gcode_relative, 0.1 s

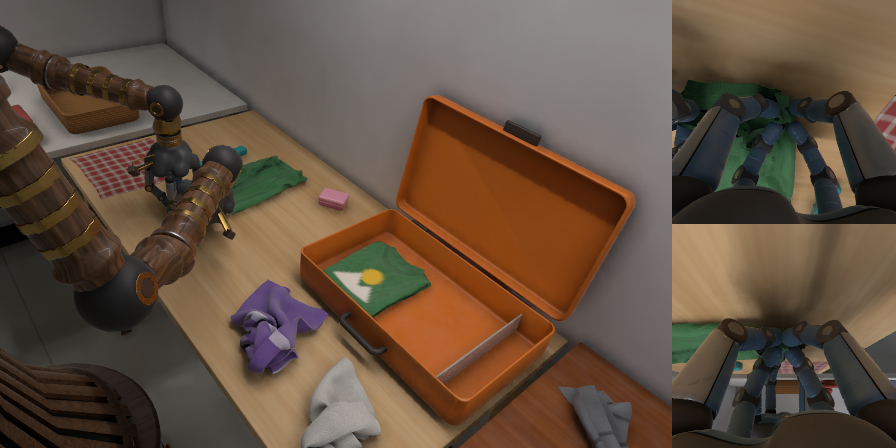R 515 71 35, -1 55 -83, -71 58 39, 7, tips 0 -14 174, 12 -2 173, 0 12 173, -14 -1 174. L 511 181 18, 0 1 -100, -86 52 0, 20, tips 0 23 178, 20 0 176, 0 -16 173, -21 0 176. Base. Camera 101 -931 850, 52 59 -61, 79 -61 8

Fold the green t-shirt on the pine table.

T1 G91 G1 X0.0 Y0.0 Z0.0 A0.0 B0.0 C0.0 S0.0
T2 G91 G1 X0.0 Y0.0 Z0.0 A0.0 B0.0 C0.0 S7.0
T2 M100 (thumb) 0.0 -6.5 -2.2
T2 M100 (index) -9.0 0.0 -4.0
T2 M100 (middle) 0.2 8.0 -4.0
T2 M100 (ring) 9.1 0.0 -4.1
